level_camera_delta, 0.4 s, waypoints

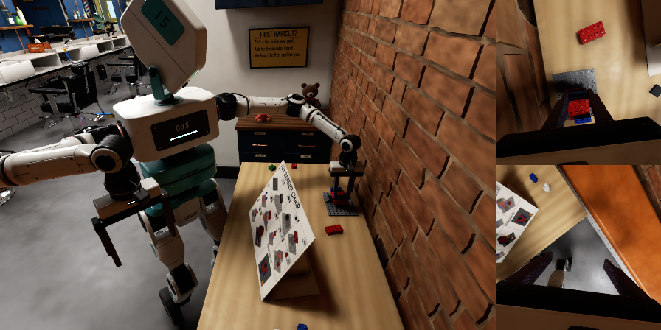R -275 501 450, 0 100 0, -79 0 -62, 128. L 377 750 917, 0 100 0, -100 0 5, 46. Base. Camera 819, -2 53 85, 100 5 0

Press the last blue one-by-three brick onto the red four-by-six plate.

L499514499500500500490 B500500500
